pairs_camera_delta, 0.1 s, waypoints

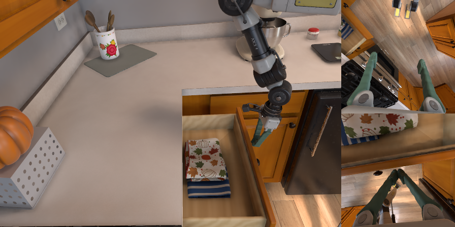R 353 121 1016, -13 78 61, 4 -61 79, 0. L 473 125 346, 8 79 61, 68 40 -61, 124. Camera 1561, -8 -79 -61

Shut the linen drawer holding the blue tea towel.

R: position x=+0 y=+0 z=+0 rotation rx=-0.3 ry=-0.2 rz=+0.3 grip=+1 | L: position x=+0 y=-1 z=+0 rotation rx=-0.1 ry=+0.0 rz=+0.0
